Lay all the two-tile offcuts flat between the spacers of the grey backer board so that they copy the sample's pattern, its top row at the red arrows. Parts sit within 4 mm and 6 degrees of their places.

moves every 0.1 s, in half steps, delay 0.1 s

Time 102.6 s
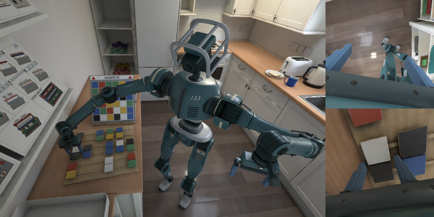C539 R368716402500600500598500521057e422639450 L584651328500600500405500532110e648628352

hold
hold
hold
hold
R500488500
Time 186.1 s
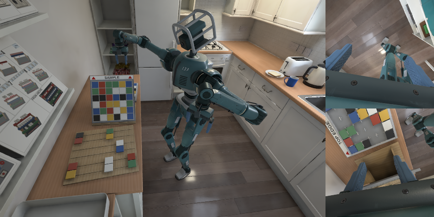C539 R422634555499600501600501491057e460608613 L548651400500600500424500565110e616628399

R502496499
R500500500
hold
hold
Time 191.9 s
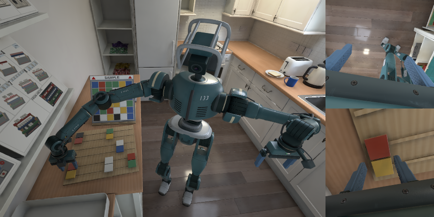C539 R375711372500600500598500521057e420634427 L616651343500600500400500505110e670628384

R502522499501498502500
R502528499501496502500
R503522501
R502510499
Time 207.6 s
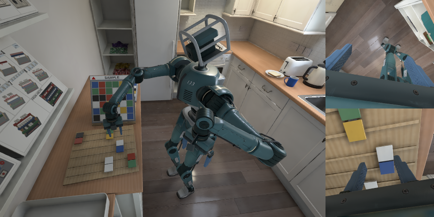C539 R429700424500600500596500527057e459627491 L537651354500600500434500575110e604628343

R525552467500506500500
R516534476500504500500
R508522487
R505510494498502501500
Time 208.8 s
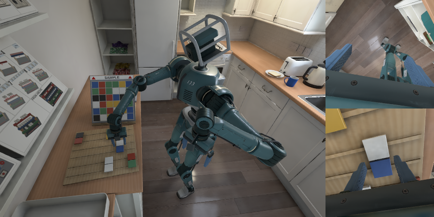C539 R433713417500600500598500522057e465636481 L537651354500600500434500575110e604628343

R498514501
R500506500
hold
hold
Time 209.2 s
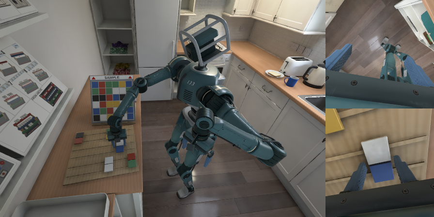C539 R433716417500600500598500522057e466639480 L537651354500600500434500575110e604628343

R500500500500502500481
hold
hold
hold
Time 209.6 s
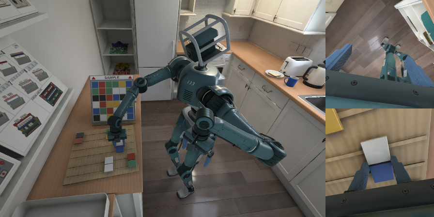C539 R433716417500600500598500521046e466639480 L537651354500600500434500575110e604628343

hold
hold
R500486500
R499472503500498500500
R490460514500496500490
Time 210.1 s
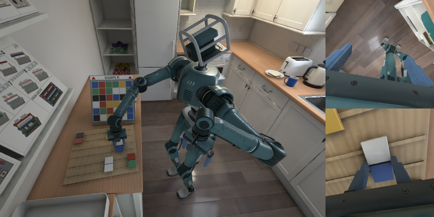C539 R433714417500600500598500521046e466638481 L537651354500600500434500575110e604628343

R481452525500494500500
R470436539500492500500
R462420552500490500500
R456406560500486500500
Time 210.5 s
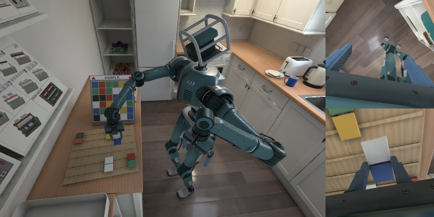C539 R428702424500600500596500526046e461631487 L537651354500600500434500575110e604628343

R453398565500486500500
R451394570500486500500
R451394572500484500500
R452398574500484500500
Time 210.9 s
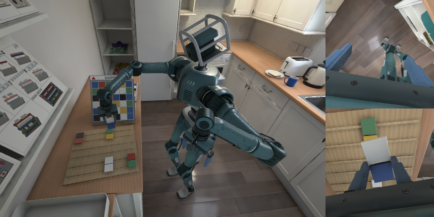C539 R418680438500600500593500537046e456619501 L537651354500600500434500575110e604628343

R453400576500486500500
R452400580502486499500
R455404583502484499500
R459410590500484500500
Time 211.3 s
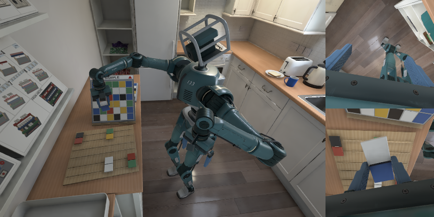C539 R408658455500600500588500547046e456609512 L537651354500600500434500575110e604628343

R464416599500484500500
R469426608500486500500
R475436615500486500500
R480448622500486500500
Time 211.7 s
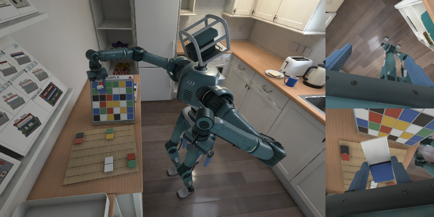C539 R401641477500600500582500557046e457602523 L537651354500600500434500575110e604628343

R483456627502484499500
R486464630502486499500
R491472631500486500500e521490567
R494480634500486500500e523494566
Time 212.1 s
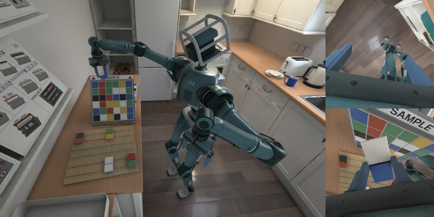C539 R398632505500600500575500566046e460599538 L537651354500600500434500575110e604628343

R496486633500486500500e524500562
R498496635502486499500
R502508634502486499500
R509530627501482502500
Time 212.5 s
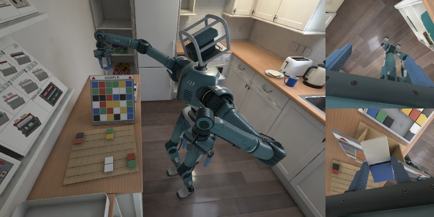C539 R397631534500600500568500574046e465599551 L537651354500600500434500575110e604628343

R514554617501478502500
R520584590500472500500
R524606562502470499500
R528620535500468500500
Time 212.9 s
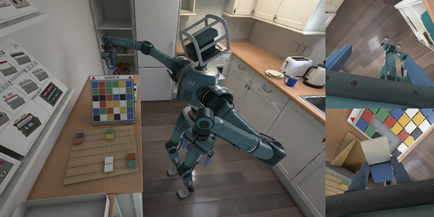C539 R400645556500600500553500585046e471606566 L537651354500600500434500575110e604628343

R531624518500466500500
R532626502500466500500
R532628494500466500500
R533626485498466501500e519526519
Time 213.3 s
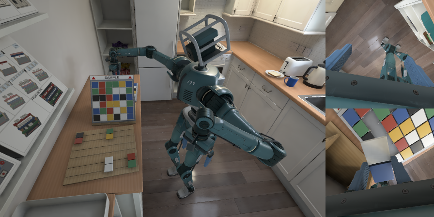C539 R407673559500600501530499595046e478617577 L537651354500600500434500575110e604628343

R534624481498466501500
R531612480498468501500
R526598481500474500500
R520578485500478500500
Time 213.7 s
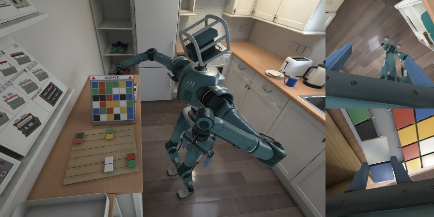C539 R413699555500600500506500600046e481623580 L537651354500600500434500575110e604628343

R517558486500482500500
R512540490500488500500
R506526494500494500500
R503512497
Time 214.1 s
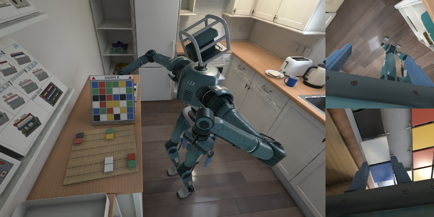C539 R416711553500600500495500600046e480626579 L537651354500600500434500575110e604628343

hold
hold
hold
R501512502
R503524501
